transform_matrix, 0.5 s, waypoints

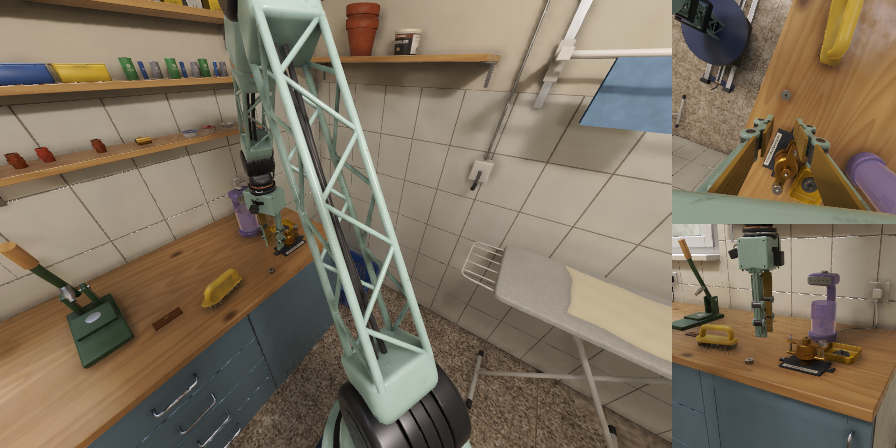R 672 -246 121, 0 -1 -100, 96 28 0, 40. Base. Camera 35 142 713, 51 -63 -58, -78 -63 0
matrix: -0.278 0.961 0.000 0.672 0.961 0.278 -0.006 -0.246 -0.005 -0.001 -1.000 0.121; gripper: 0.040
base: 0.000 0.000 0.000

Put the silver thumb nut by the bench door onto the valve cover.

matrix: -0.854 0.521 0.000 0.657 0.521 0.854 0.006 -0.202 0.003 0.005 -1.000 0.076
